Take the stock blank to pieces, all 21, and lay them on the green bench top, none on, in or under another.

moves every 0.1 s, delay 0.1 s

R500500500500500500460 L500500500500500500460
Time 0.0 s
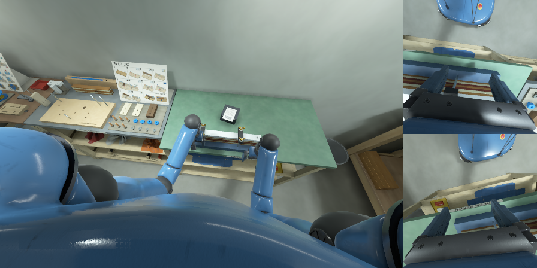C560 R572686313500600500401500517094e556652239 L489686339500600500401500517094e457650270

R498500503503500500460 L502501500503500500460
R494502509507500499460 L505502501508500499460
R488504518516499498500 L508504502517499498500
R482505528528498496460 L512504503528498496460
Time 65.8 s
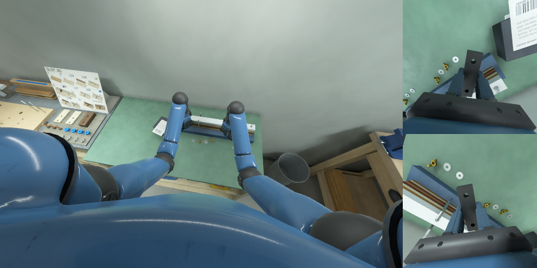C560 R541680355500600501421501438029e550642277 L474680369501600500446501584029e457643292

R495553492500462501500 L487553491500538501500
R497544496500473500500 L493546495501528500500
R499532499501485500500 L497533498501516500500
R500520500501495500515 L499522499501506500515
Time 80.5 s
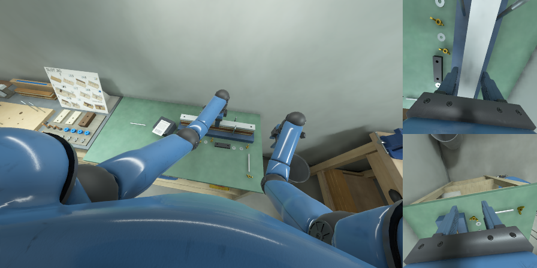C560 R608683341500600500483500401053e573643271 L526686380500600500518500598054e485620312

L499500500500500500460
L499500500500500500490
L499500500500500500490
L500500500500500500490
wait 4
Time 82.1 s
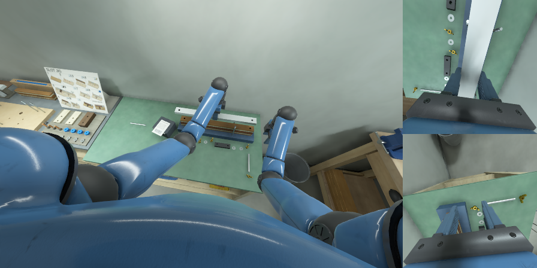C560 R595679347500600500483500401053e569642274 L519664377501600502518498598040e481624309

R469490514 L443502475508500499500
R469489514501500500500 L441506474509500499500
R469490514502501500500 L441509473507500500500
R468491514 L441511473504499500500
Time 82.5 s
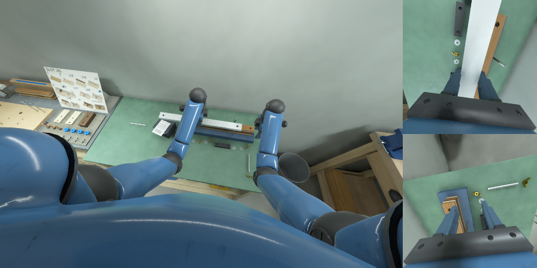C560 R582674353501600500483501401053e566640278 L494666366503599514518486597040e467641293

R468492515501500501500 L442513474
R468492516 L443514475
R468493516500500500500 L442515475498500501500
R468493515499500500500 L442515475497500501500
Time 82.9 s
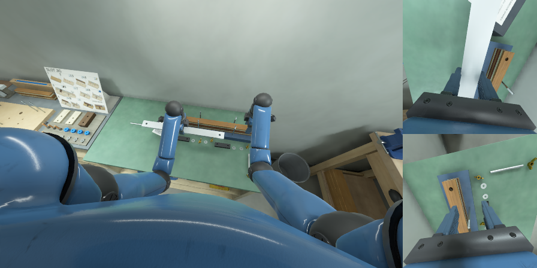C560 R568671360500600502483502402053e561638283 L469672355503599516518484597040e454649277

R468494515 L443516475496499502500
R468494515499500501500 L443516474495499502500
R468496515 L443517474494500502500
R468498515 L443518475494500502500
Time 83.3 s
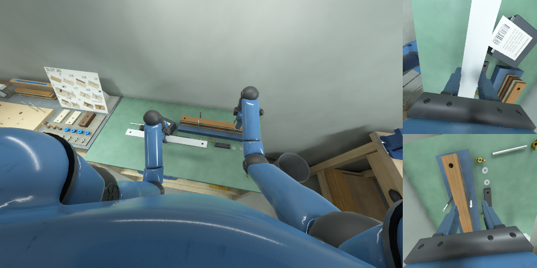C560 R553668367500600500483500401053e555634290 L444679344502600509518491598040e448651266

R467500515 L444519475494499502500
R467502516 L444520475495499502500
R468506515 L444521475
R470509514 L444522475498499501500
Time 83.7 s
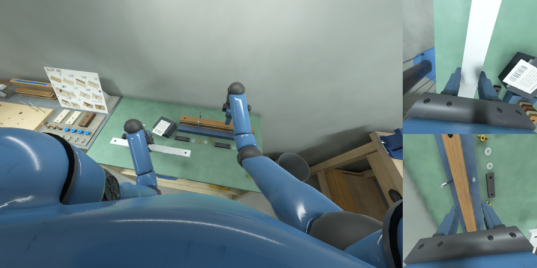C560 R539669374500600499483499402053e549628296 L419688333501600501518499598040e446652261

R474515512 L445524475
R478519510 L446525476
R486521507 L452525479
R493519504 L460525482
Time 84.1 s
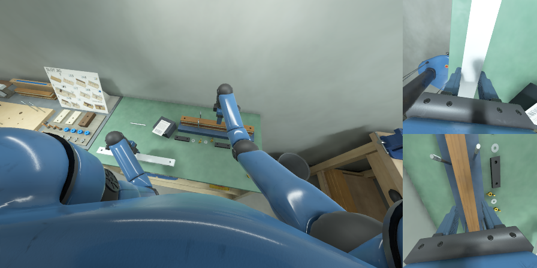C560 R528677379500600499483499401053e543623300 L396699322501600500517500599040e444652259

R498514501501501500500 L473521488
R500508500 L486516493
R501504499500500500500 L495508497
hold
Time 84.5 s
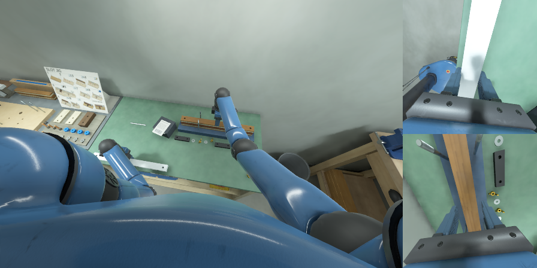C560 R526682380500600500482500402053e542622301 L386708318500600500517500599040e442652261

hold
R500499500
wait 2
R499506500 L500502500
R498512501 L500505500
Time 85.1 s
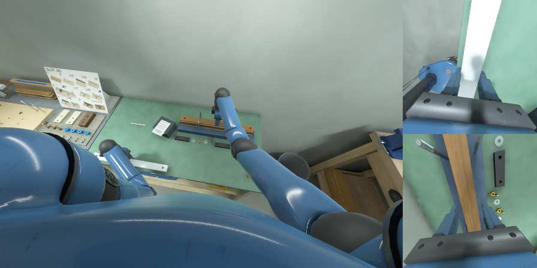C560 R526682380500600500482500402053e542622301 L386708318500600500517500599040e441652260

R498514501 L500506500
R499513500 L500506500
R500508500 L500503500
hold
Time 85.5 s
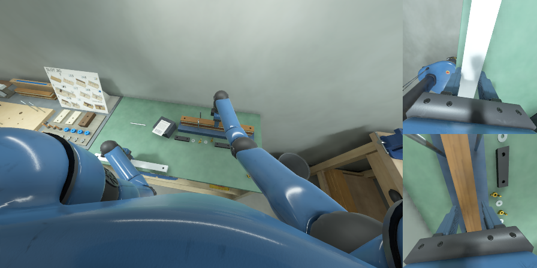C560 R526688380500600500482500402053e541621302 L385711318500600500517500599040e441652261

hold
R500500499500500500460 L501501499500500500515
R500500499500500500460 L501501499500500500506
R500500500500500500460
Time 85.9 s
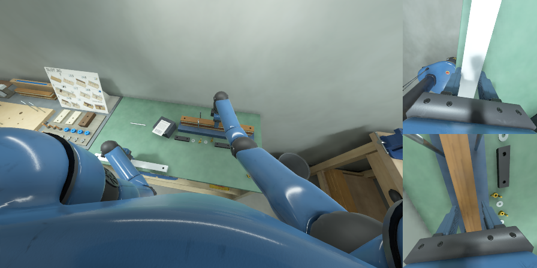C560 R526689380500600500482500402053e541621302 L385711318500600500517500599040e441652261

R500500500500500500460
R500500500500500500490
R501500500500500500490
R501500500500500500490
hold
hold
L500500500
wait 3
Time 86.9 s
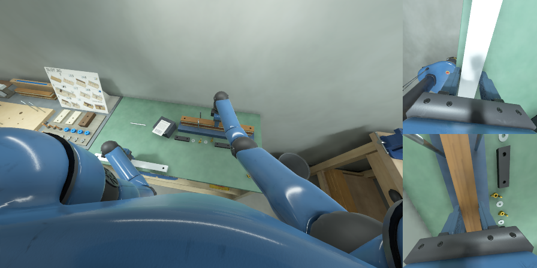C560 R526689380500600500482500402039e541620303 L386712318500600500517500599046e441652261

R500493500 L500491500
R500484500 L502481501
R500470500 L513471503
R500460499 L527465505500500500508
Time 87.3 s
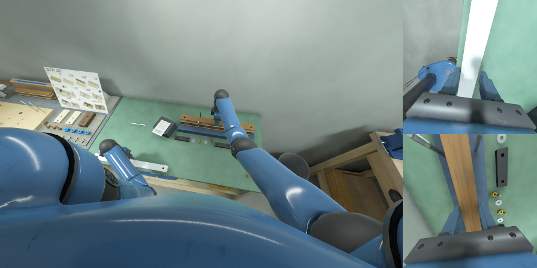C560 R526684380500600500482500402039e542621302 L387706318500600500517500599046e442652260

R501458499500501500500 L541467509
R504462497500504500500 L551474512
R516469491500510500500 L557480514
R529477484500516500500 L558484515500501499500
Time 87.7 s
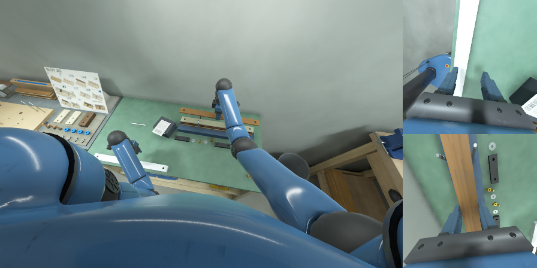C560 R527667379500600501478501403039e542621302 L405693323499600500517500599054e446652257

R539487477503521500500 L559486515
R545495473506525500500 L559488516
R548502471506528500500 L560490516501500499500
R547506473506529501500 L559491517502500498500
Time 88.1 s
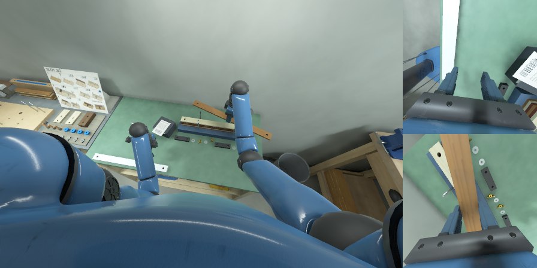C560 R545662369501600507446506416039e549631293 L431687330499600500518500598054e448652255

R544510474504529502500 L558492518503500498500
R543512475502529502500 L559493519503500499500
R543513476500529503500 L559494520
R543515475498529503500 L559495521
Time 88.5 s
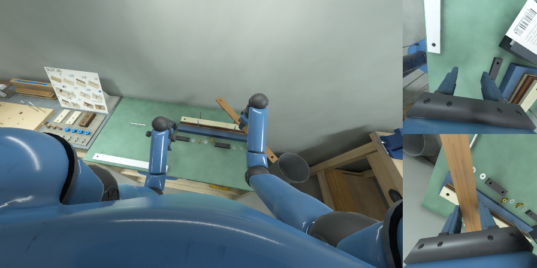C560 R562666359502599512418508444039e557641280 L453684337499600504518496598054e449652260

R543517475496529503500 L559496522
R543520475495529503500 L558497523499500499500
R541523475494526502500 L557497523497500499500
R539526477494524501500 L557498525497500499500
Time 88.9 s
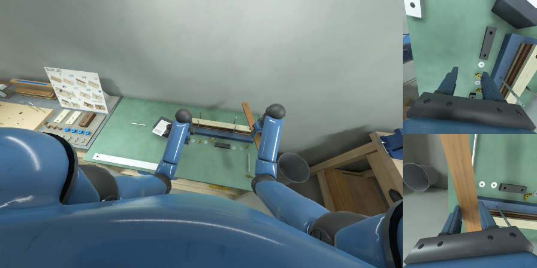C560 R584675347500600505400501491039e564644272 L482682348500600503518497598054e455650273

R530529482496519501500 L557499527498500500500
R519531488498513500500 L555499529
R509536495 L553500531
R502541499500501500500 L550502534
